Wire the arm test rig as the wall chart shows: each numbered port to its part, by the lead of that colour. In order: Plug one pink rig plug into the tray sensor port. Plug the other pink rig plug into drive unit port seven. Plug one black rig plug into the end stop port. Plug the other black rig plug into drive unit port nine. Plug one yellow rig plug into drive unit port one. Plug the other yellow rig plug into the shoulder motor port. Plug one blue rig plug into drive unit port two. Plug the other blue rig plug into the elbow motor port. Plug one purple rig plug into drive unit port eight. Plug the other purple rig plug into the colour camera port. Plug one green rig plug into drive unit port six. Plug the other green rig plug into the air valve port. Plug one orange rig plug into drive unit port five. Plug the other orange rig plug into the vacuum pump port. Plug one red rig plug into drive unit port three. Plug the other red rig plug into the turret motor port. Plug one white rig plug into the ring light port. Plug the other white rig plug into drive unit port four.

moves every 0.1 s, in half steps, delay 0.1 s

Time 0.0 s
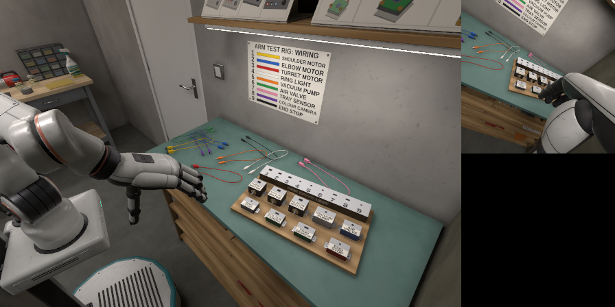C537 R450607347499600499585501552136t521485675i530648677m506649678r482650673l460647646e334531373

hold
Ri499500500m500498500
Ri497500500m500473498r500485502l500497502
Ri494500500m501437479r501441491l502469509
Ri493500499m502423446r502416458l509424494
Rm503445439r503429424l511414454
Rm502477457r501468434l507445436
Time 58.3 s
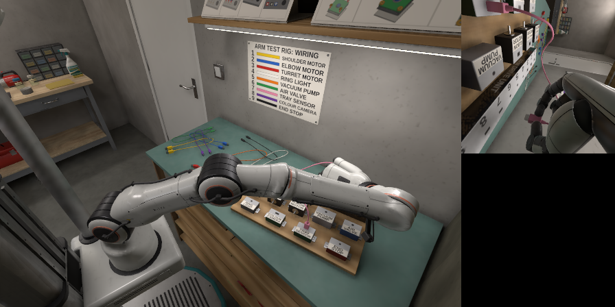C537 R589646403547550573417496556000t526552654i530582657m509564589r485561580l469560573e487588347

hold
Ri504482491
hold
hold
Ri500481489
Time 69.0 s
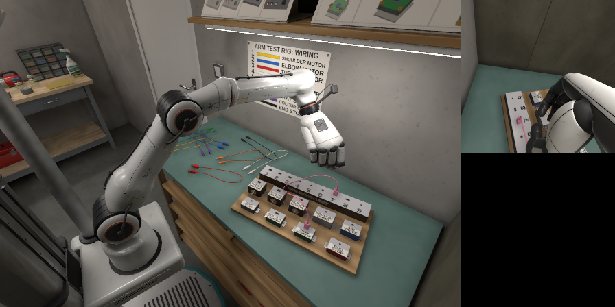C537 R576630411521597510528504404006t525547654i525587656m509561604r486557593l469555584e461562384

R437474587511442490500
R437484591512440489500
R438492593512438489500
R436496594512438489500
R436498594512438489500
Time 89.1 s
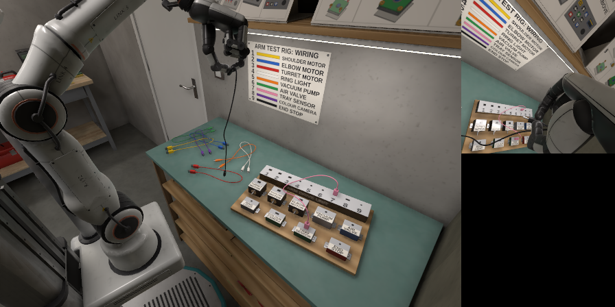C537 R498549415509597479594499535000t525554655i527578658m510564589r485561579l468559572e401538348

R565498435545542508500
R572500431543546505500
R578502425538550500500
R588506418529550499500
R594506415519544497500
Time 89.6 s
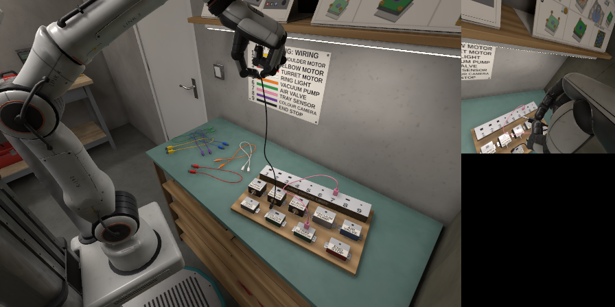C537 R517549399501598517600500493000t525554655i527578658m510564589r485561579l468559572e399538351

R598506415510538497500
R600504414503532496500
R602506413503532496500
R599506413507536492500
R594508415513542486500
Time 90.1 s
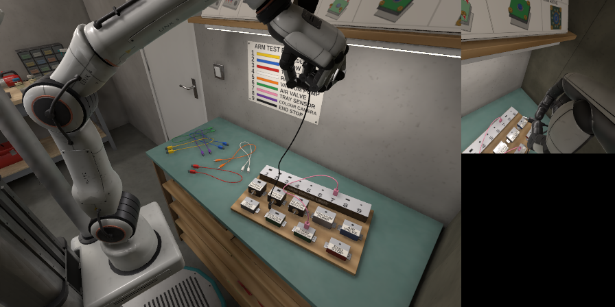C537 R545551376509596525592501461000t525554655i527578658m510564589r485561579l468559572e414538356

R586506419519550481500
R574506425526552473500
R561508435531548468500
R560508437529546465500
R567510434526546464500
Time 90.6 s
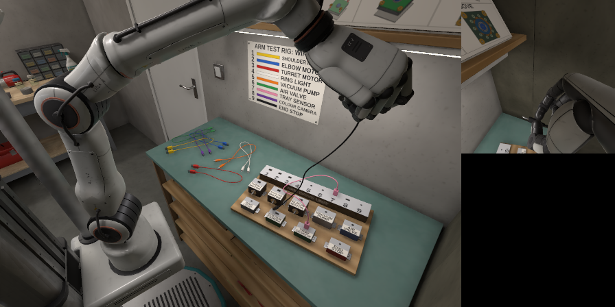C537 R568552357541584536567499426000t525554655i527578658m510564589r485561579l468559572e420538355

R578512428521544467500
R588518423516542474500
R590534426509540482500
R582546433503538489500
R552538457501526493500
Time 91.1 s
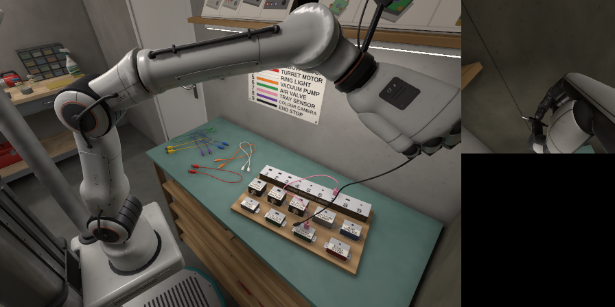C537 R592558337570566527535501406000t525554655i527578658m510564589r485561579l468559572e429540354

R520524483498514496500
R503520496499508498500
R504532498499508498500t503520489i504479486
R503560496499512498500t503516491i503483489m500501499r500501499l500501499
R501588502500518500500t502511494i502487492m500501498r500501498
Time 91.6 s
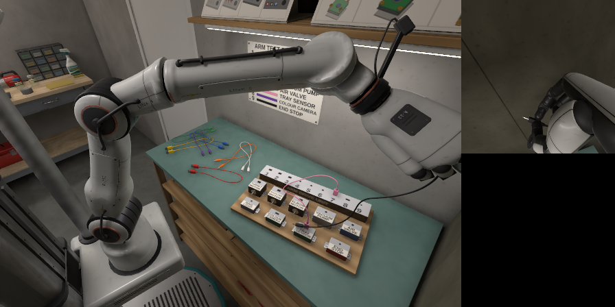C537 R598567332574564518523500403000t525554655i526578658m510564589r485561579l468559572e437543354

R489610514500528500500t503513493m500501499r500501499
R479618524498538501500t503515492i503485490
R474608532498550501500t503517490i504483489m500500501l501499501
R476588533500560500500t503519489i504481488r500500501
R477578534501564502500t504521488i505479487m500499501
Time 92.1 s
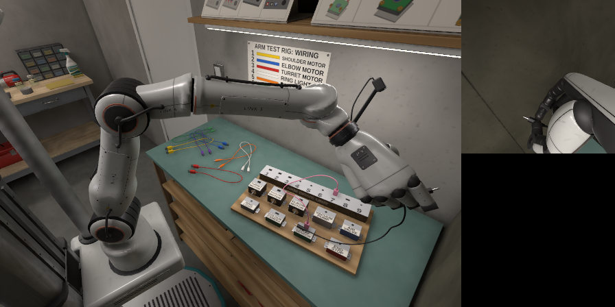C537 R594596335576564492489500401000t525553656i526578658m510565588r485562578l468560571e442545358

R477578534502566504500t504522487i505479486
R476582535507564501500
R474586536513562500500
R470588534527558500500
R471586531538550496500
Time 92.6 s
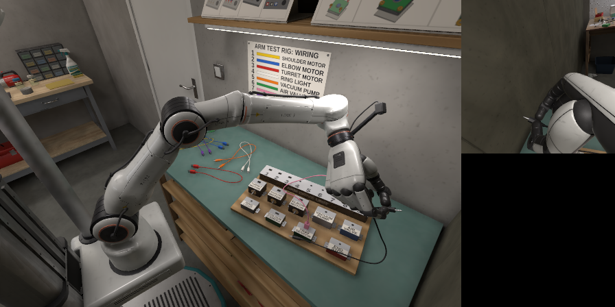C537 R587618343560566456435508424000t525553656i526578658m510564589r486562579l468559572e466562370

R471572522546540494500
R473564518554534495500
R476556515559530496500
R478552514561526500500
R480544510560528503500
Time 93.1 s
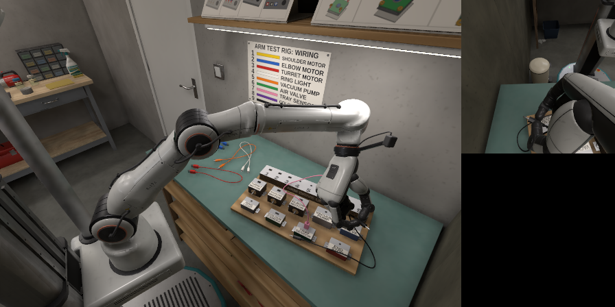C537 R579638349549581469415537462000t525553656i526578658m510564589r486562579l468559572e473569368

R486536507559530505500
R489524506556534504500
R492514502552536500500
R495506498550540497500
R496500497549542495500
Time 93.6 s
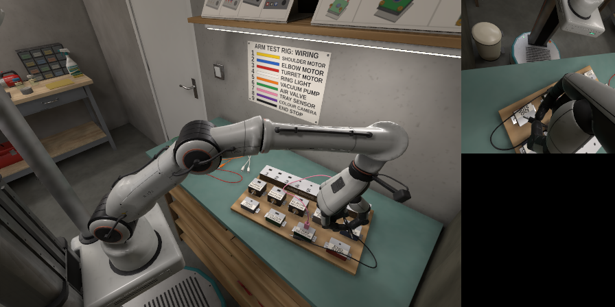C537 R576647351542591497410542513000t525553656i526578658m510564589r486562579l468559572e476570356

R497496495551540494500
R496496493554536492500
R498494492558532495500
R498496492559528496500
R498498492559528492500
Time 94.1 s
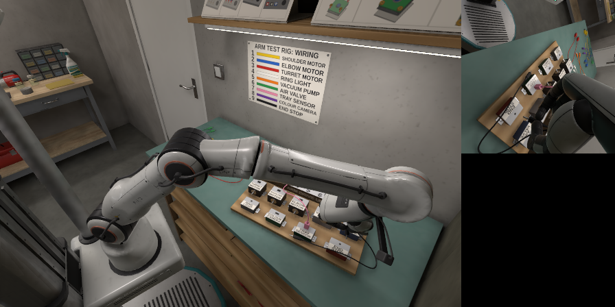C537 R576648351548585522425526561000t525553656i526578658m510564589r486562579l468559572e472567342

R495498494556530487500
R494496497548536480500
R493498499538544473500
R492498502526552473500
R491496505517558476500
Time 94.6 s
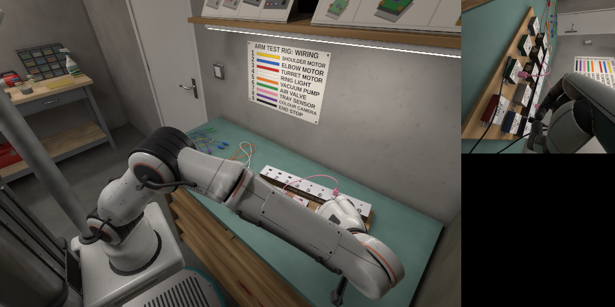C537 R576648352570563535454502589000t525553656i526578658m510564589r486562579l468559572e463561334

R493496508509560482500
R493496508503560489500
R495496507501556493500
R497494506502552495500
R497498506502548495500
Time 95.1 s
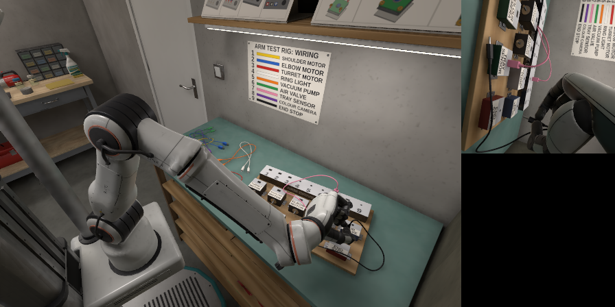C537 R576648352585553496506499600000t525553656i526578658m510564589r486562579l468559572e445547343

R498504505502540495500
R498512505500536496500
R498528501500526496500
R497544499499514498500
R499544498499506498500
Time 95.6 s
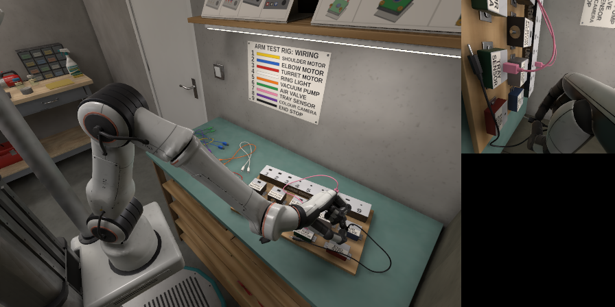C537 R575653352580552470536497593000t525553656i526578658m510564589r486562579l468559572e440544349

R500528500
R499514498i504480487
R499502498t503517490i504484490m500501499r500500499l501501499
Rt502513493i502488493m500501498r500501498
Rt502511494i502490494m500500499r500500499
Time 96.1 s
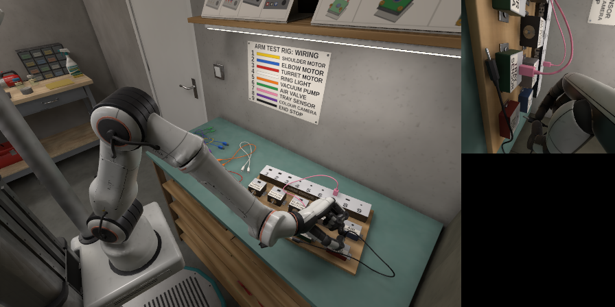C537 R575659352580551469538497593000t525553655i526578658m510564588r486562579l468560571e445546349

Rt502511494
Rm500500501l500500501
R496498502
hold
R496498502
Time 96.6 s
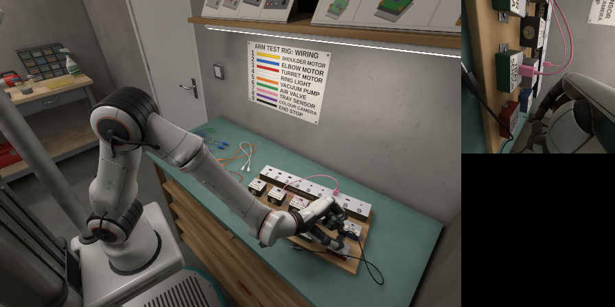C537 R575659352580551469538497593000t526553655i527578658m510565588r486562579l468560571e445546349

hold
hold
R492492515500492500500
R484486535498484501500
R478480552498476501500t502512493i502489493m500499501l501499501
R473476566499470503500t502514492i502486492r500500501
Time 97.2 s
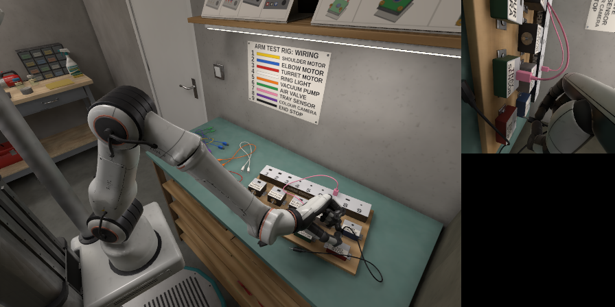C537 R574657356582551473532497595000t526553655i527578658m510565588r486562579l468560572e443545350

R468470582499462503500t502517491i503485491
R465466593497458504500t502519490i503483490
R461464603499456503500t502521489i503481488
R459462612501458502500t503522487i500478485
R458462614502466504500
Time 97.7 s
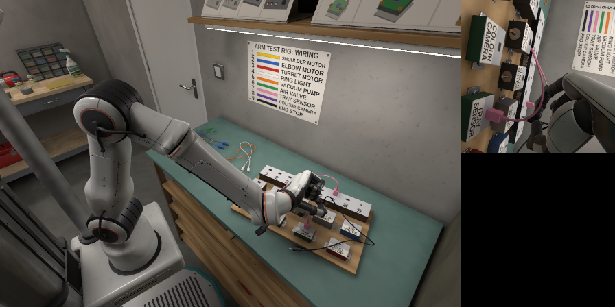C537 R565650381586552501499500600000t526554655i531578658m510564589r486562580l468559572e437543352

R459460616504476503500i503478486
R460460618505484502500i504479486
R458460619513490502500
R457460617522494504500
R456462615532496506500
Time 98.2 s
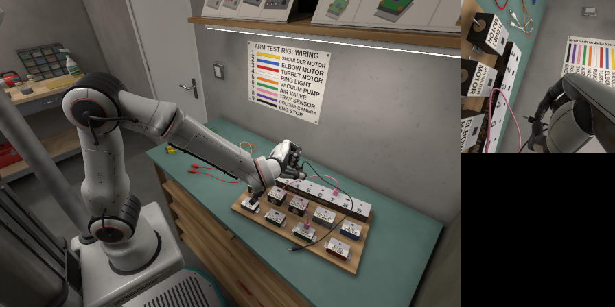C537 R554640413583553519480496598000t525554655i527578658m510564589r486562580l468559572e429540357

R458462614539498507500
R458460614542498507500
R458462614532498506500
R458462614522498502500
R458458619514498502500
